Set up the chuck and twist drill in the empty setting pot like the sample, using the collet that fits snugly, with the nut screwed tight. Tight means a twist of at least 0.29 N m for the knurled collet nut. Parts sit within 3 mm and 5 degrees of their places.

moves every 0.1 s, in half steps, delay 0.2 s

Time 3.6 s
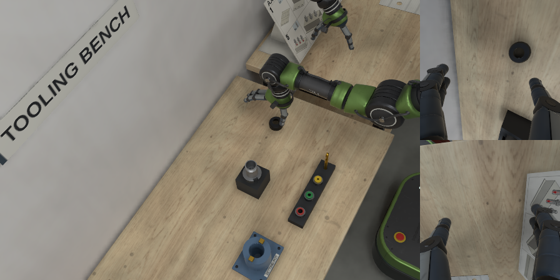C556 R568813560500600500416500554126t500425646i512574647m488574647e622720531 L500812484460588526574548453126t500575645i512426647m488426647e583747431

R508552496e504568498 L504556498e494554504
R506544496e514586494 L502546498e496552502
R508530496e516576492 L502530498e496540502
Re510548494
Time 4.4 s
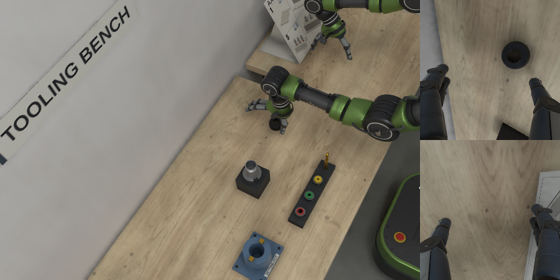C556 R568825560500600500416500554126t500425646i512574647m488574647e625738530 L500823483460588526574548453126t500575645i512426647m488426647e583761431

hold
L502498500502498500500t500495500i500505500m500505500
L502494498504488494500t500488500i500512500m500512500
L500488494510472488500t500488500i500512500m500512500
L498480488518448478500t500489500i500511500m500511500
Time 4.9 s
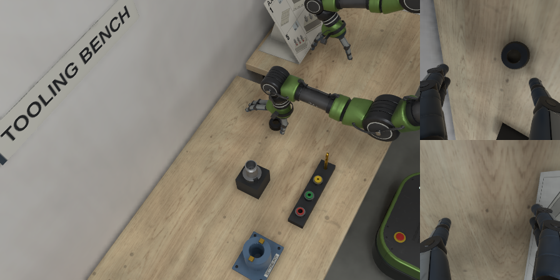C556 R568825560500600500416500554126t500425646i512574647m488574647e625738530 L500823484460588526574548453125t500572646i512429647m488429647e583760431

L496474480524428470500t500489500i500511500m500511500
L494470474526414466500t500489500i500511500m500511500
L494470470526408462500t500489500i500511500m500511500
L494472466524404462500t500489500i500511500m500511500
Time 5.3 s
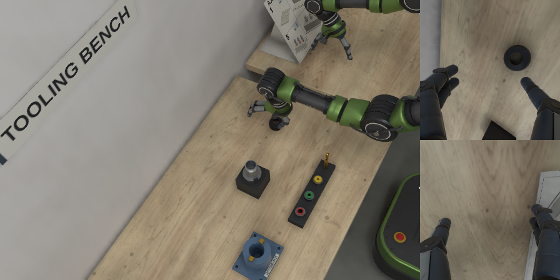C556 R568825560500600500416500554126t500425646i512574647m488574647e625738530 L500821482463590524587543475099t500559646i512443647m488443647e581759430

L492472464520402460500t500489500i500511500m500511500
L490472462518400462500t500489500i500511500m500511500
L490472460516398462500t500489500i500512500m500512500
L490472460512396464500t500496499i500503499m500503499
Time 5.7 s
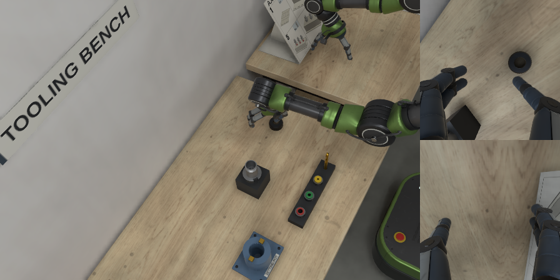C556 R568825559500600500416500554126t500425646i512574647m488574647e625738530 L498816477472595517592521534068t500543646i512458647m488458647e576758424

L490472456510394464500t500484497i500512498m500512498
L490472454506392466500t500496499i500503499m500503499
L490472452504392470500t500485497i500512498m500512498
L488472448500390472500t500504501i500499501m500499501
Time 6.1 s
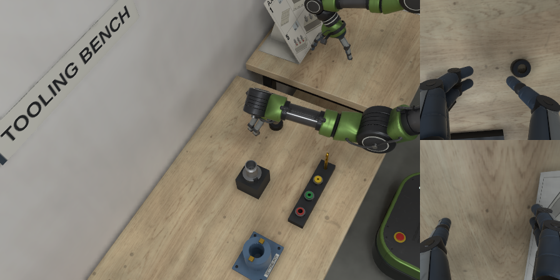C556 R568825559500600500416500554126t500425646i512574647m488574647e625738530 L496812470484598510560502580044t500530644i512469646m488469646e576760419

L488470446498388476500
L486470442496388478500
L486468436494386482500
L484466430492386486500
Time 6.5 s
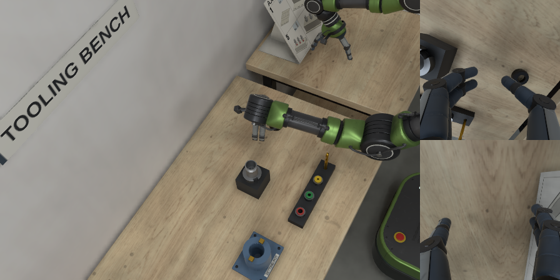C556 R568825559500600500416500554126t500425646i512574647m488574647e625738530 L494808461496600503503497600043t500531645i512470646m488470646e579763415

L481464420492386490500i500499500m500499500
L477460408492388494500
L473460396492394496500
L473464394494410498500
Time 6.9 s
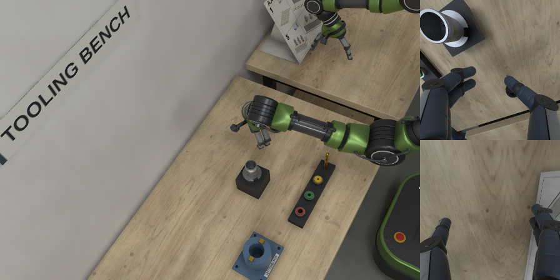C556 R568825559500600500416500554126t500425646i512574647m488574647e625738530 L491803450503600499444503583046t500532645i512469647m488469647e581765412

L475474400496430500500
L482488422496456502500
R506496498 L490500446498474500500
L496504472
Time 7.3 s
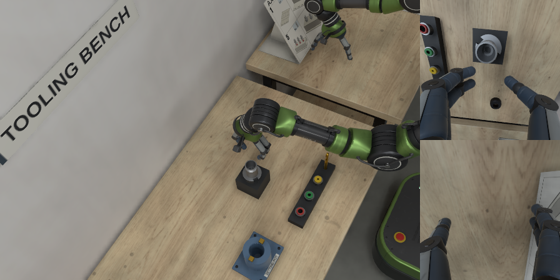C556 R568825559500600500416500554126t500425646i512574647m488574647e625738530 L486798434506600498412506547047t500532645i512469647m488469647e580765408

hold
hold
hold
hold
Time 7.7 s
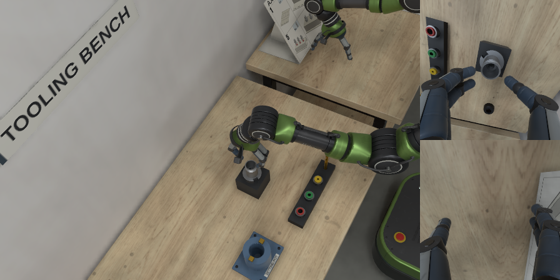C556 R568825559500600500416500554126t500425646i512574647m488574647e625738530 L485799429506600498409506540047t500532645i512469647m488469647e580765407

hold
hold
L504496500
hold
hold
L504498500
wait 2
L504508500
L502522498498500502500
L502544496
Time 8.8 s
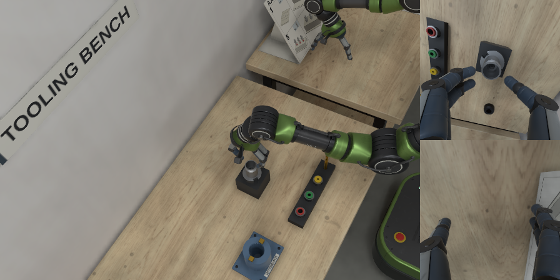C556 R568825559500600500416500554126t500425646i512574647m488574647e625738530 L485799429506600498409506540047t500532645i512469647m488469647e580766407

L502558496t500496500i500504500m500504500
L502560496i500505500m500505500
L502550498t500496500i500505500m500505500
L502530498t500496500i500505500m500505500
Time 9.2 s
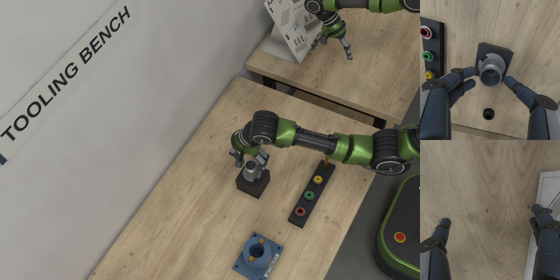C556 R568825559500600500416500554126t500425646i512574647m488574647e625738530 L485807428505600497409506540041t500530645i512471647m488471647e582767407

Lt500501500i500505500m500505500
Lt500501500i500505500m500505500
Li500505500m500505500
Li500501500m500501500
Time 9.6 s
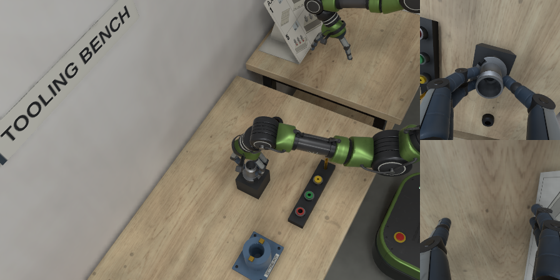C556 R568825559500600500416500554126t500425646i512574647m488574647e625738530 L485811428505600497409506540036t500529645i512477647m488476647e583767407

Lt500487496i500508497m500508497
Lt500475491i500517493m500517493
Lt500468486i500524490m500525490
hold
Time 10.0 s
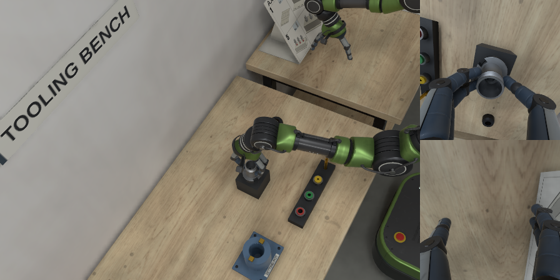C556 R568825559500600500416500554126t500425646i512574647m488574647e625738530 L485811428505600497409506540031t500527644i512479646m488478646e583767407

Lt500475491i500520493m500521492
Lt500480494i500516495m500518494
hold
Lt500479493
hold
L502496502
hold
L502494502
hold
Lt500477492i500518493m500520493
Lt500474490i500520492m500522492
Lt500472488i500523491m500524490
L504488502t500470487i500524490m500526489
L504478502
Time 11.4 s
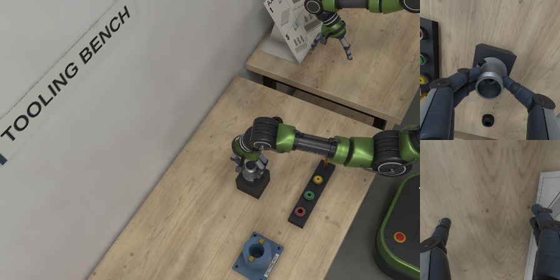C556 R568825559500600500416500554126t500425646i512574647m488574647e625738530 L485811428505600497409506540030t500526644i512479646m488478646e583767407

L504454502
L502420500
L502396498
L504382498
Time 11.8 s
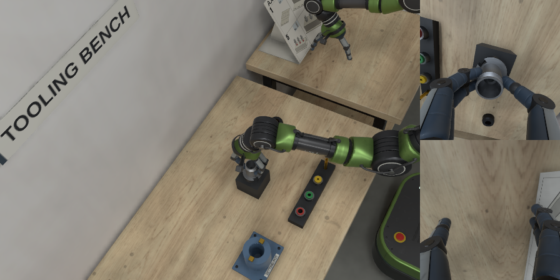C556 R568825559501600500416501554126t500425646i512574647m488574647e625738530 L485809428506600497409506540030t500526644i512480646m488478646e582767407

L506390480500508500500
L504406452500518500500
L503428418500530500500
L505448394500540500500
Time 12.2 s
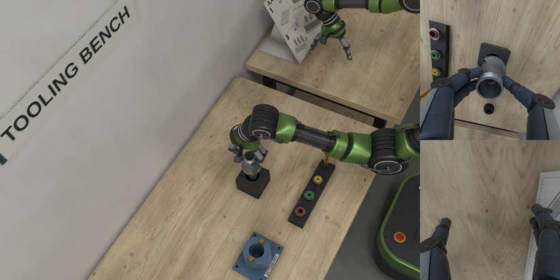C556 R568825559500600500416500554126t500425646i512574647m488574647e625738530 L485792427505600497409506542029t500526644i512480646m488478646e579764406

L505458384500548500500
L505468384500550500500
L505474388500552500500
L505480392500552500500
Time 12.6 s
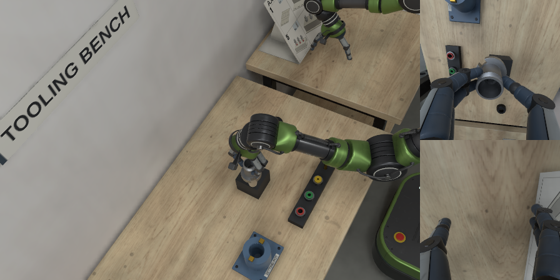C556 R568825559500600500416500554126t500425646i512574647m488574647e625738530 L485786413504600496418506557029t500526644i512480646m488478646e577764400

L505482394500554500500
L503484392500554500500
L505488388500554500500
L505492382500552500500
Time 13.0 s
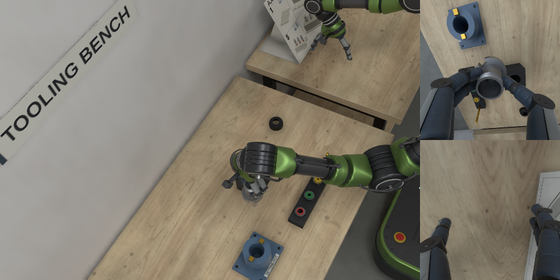C556 R568825559500600500416500554126t500425646i512574647m488574647e625738530 L485784393503600495441506581029t500526644i512480646m488478646e573760389

L505496382502548500500
L505502386502544500500
L505508404500534500500
L506510432500524500500
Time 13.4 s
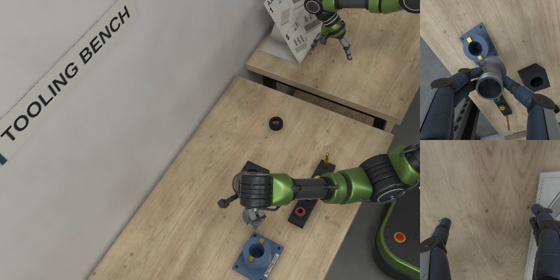C556 R568825559500600500416500554126t500425646i512574647m488574647e625738530 L485784374501600495466506594029t500526644i512480646m488478646e570755379

L506508460500514500500
hold
hold
hold
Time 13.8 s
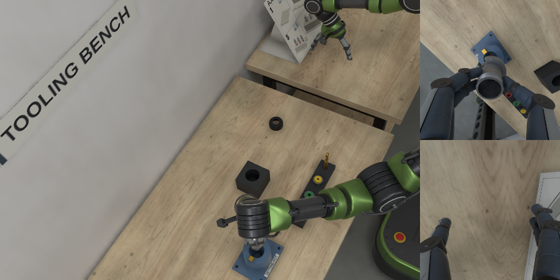C556 R568825559500600500416500554126t500425646i512574647m488574647e625738530 L485787363501600495479505598029t500526644i512481646m488478646e569752374

hold
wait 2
L504498502
L502510502
L502530502
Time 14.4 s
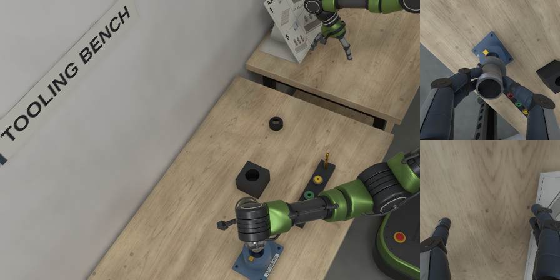C556 R568825559500600500416500554126t500425646i512574647m488574647e625738530 L485788363501600495480505598029t500526644i512481646m488478646e569752374

L500548502498498500500
L502560502
L502562502t500471488m500527489
L504556502
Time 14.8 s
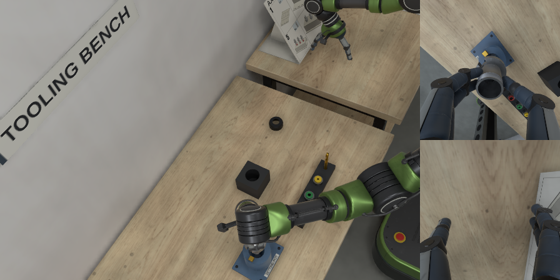C556 R568825559500600500416500554126t500425646i512574647m488574647e625738530 L484794363501600495479506598029t500526644i512481646m488478646e570753375

L504546502
L504532502
L504522502
L504514502
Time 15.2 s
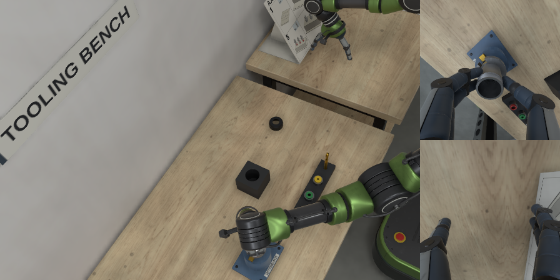C556 R568825559500600500416500554126t500425646i512574647m488574647e625738530 L484804363501600494479506598029t500526644i512481646m488478646e570754375

L504510500
hold
L504498500
hold
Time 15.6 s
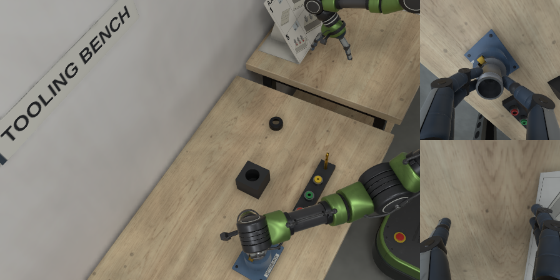C556 R568825559500600500416500554126t500425646i512574647m488574647e625738530 L484809363501600494479506597029t500525644i512481646m488478646e571754375

hold
L504490502
hold
hold
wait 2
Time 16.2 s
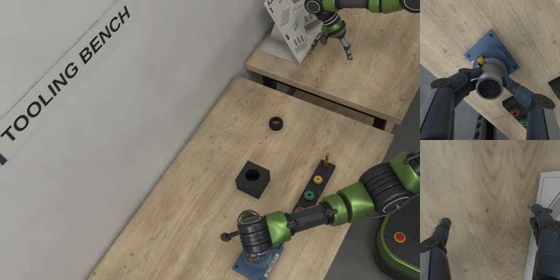C556 R568825559500600500416500554126t500425646i512574647m488574647e625738530 L484809363501600494478506597029t500526644i512481646m488478646e571754375

hold
hold
hold
L504490502
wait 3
L504494502t500477492i500518493m500522491
L504502500t500491498i500507498m500509498
Lt500501500i500499500m500499500
Lt500502500i500498500m500498500
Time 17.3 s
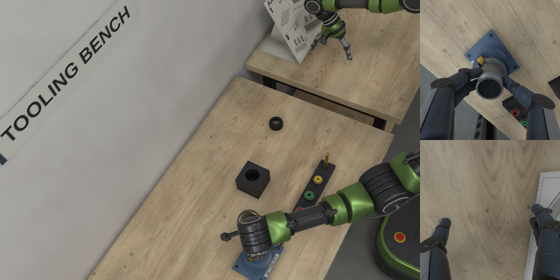C556 R568825559500600500416500554126t500425646i512574647m488574647e625738530 L484809363501600494479506597030t500526644i512480646m488478646e571754375

L504492500t500503500i500497500m500497500
L504480502t500503500i500497500m500497500
L502456500t500507501i500490500m500493500
L504438502t500505501
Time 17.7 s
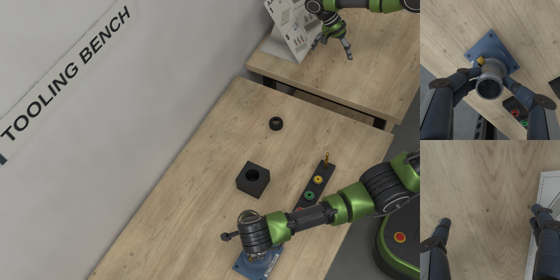C556 R568825559500600500416500554126t500425646i512574647m488574647e625738530 L484808363501600494479506598036t500529644i512477646m488474647e571754375

L512436510500498500500t500502501i500494500
L526446524t500496500i500502500m500503499
L546472546502496500500t500495500m500504500
L566494568502494500500t500497500i500502500m500503500
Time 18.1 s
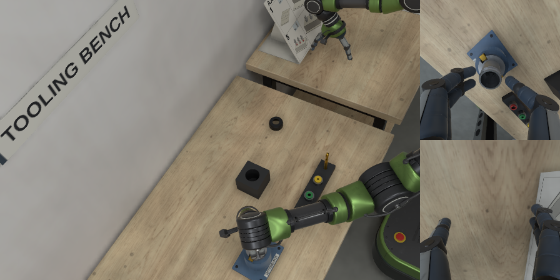C556 R568825559500600500416500554126t500425646i512574647m488574647e625738530 L485800363501600494478506597048t500534645i512469646m488468647e571755376

L585516587502492500500t500488497i500509498m500510498
L595532599502490500500t500496499i500503499m500503499
L601544605502488500500t500501500i500500501m500499500
L603550607502486500500t500505502i500497501
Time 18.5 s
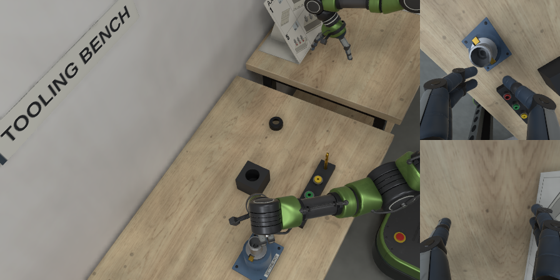C556 R568825559500600500416500554126t500425646i512574647m488574647e624738530 L495799374501600495475505597032t500525644i512475646m488476646e582766383

L603556605502486500500
L603560605502486498500
L599564603502488500500
L595566597502490500500
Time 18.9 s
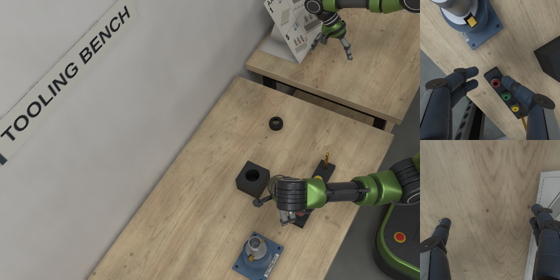C556 R568825559500600500416500554126t500425646i512574647m488574647e624738530 L511808391501600495468505595038t500528646i512473646m488473646e600777391

L583564585500492500500
L568560570500494500500
L548548548500494500500
L530538528
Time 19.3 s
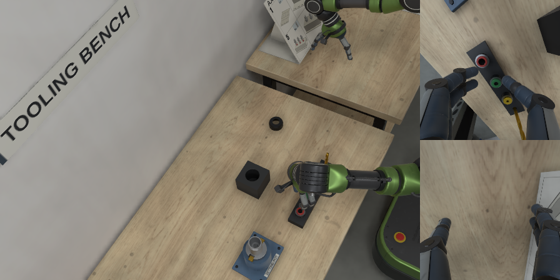C556 R568825559500600500416500554126t500425646i512574647m488574647e624738530 L525818406501600496463504593039t500529646i512473646m488473646e616783396

L516522514502498500500
hold
hold
hold
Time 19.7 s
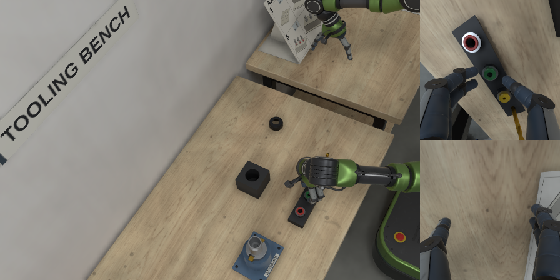C556 R569825559500600500416500554126t500425646i512574647m488574647e624738530 L530824410501600496461504592039t500529646i512473646m488473646e621784397

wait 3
L502500498
hold
hold
L502500500
hold
hold
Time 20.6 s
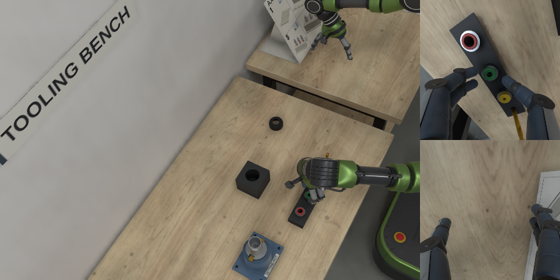C556 R568825559500600500416500554126t500425646i512574647m488574647e624738530 L530825411501600496461504592039t500529646i512473646m488473646e621784397

L502510500
L502520498t500495499i500504500m500504500
L502530498i500505500
L502532498t500495500m500504500
L502524498t500496500i500505500m500504500
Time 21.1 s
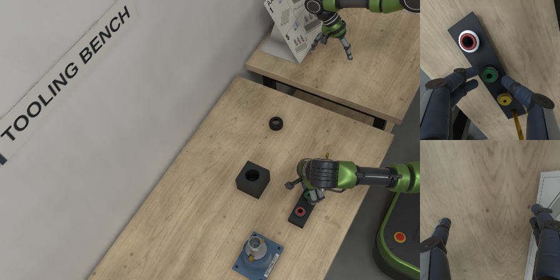C556 R568825559500600500416500554126t500425646i512574647m488574647e624738530 L530827410501600496461504592033t500525645i512476646m488475646e622784397

Lt500496500i500505500m500504500
Lt500501500i500505500m500504500
Lt500501500i500505500m500501500
Lt500495498i500503499m500503499
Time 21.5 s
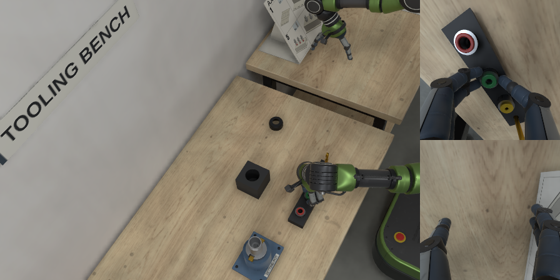C556 R568825559500600500416500554126t500425646i512574647m488574647e624738530 L530830410501600496461504592026t500523645i512480647m488479646e622784397

Lt500487496i500506498m500506498
Lm500507498
Lt500490497
Li500508497m500508498
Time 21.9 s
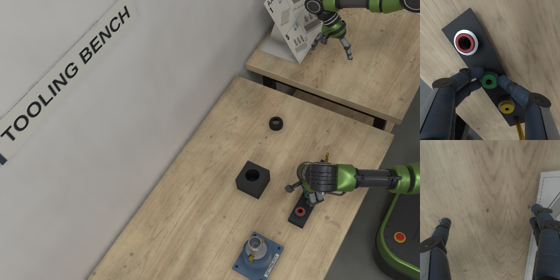C556 R568825559500600500416500554126t500425646i512574647m488574647e624738530 L530831410501600496461504592023t500521645i512481647m488480646e622784397

Lt500490497
L502492500
L502482500t500489497
L500464498i500509497m500509497
L496446494
L482428480t500489496
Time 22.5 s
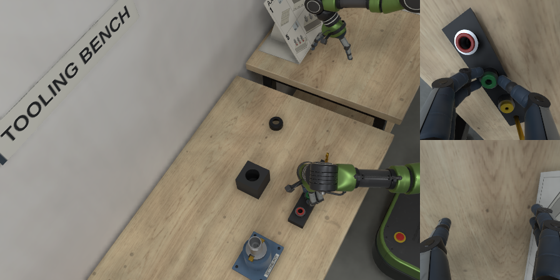C556 R568825559500600500416500554126t500425646i512574647m488574647e624738530 L530829410501600496461504592023t500520645i512481646m488480646e622784397

L464418460t500487495i500510496m500511496
L442412438498500498500i500511496
L425412418
L413414407
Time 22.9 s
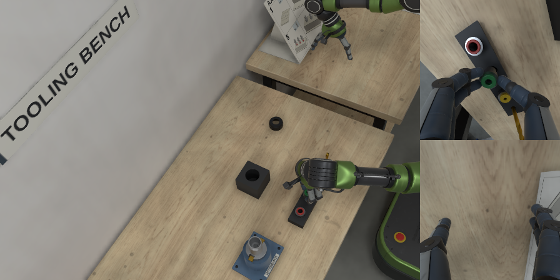C556 R569825559500600500416500554126t500425646i512574647m488574647e624738530 L526819407501600496461504592022t500520645i512481646m488480646e615782396

L409418399
L405422397
L405424395
L403428395
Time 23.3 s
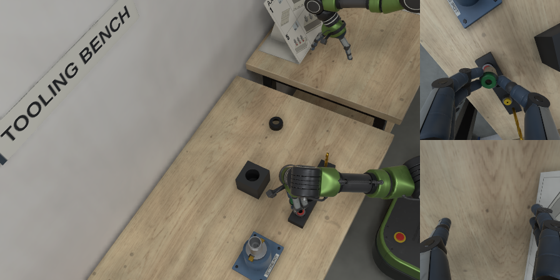C556 R568825559500600500416500554126t500425646i512574647m488574647e624738530 L512806392502600496461505592022t500520645i512481646m488480646e597776390

L403434395
L409444399
L419456409
L438472428
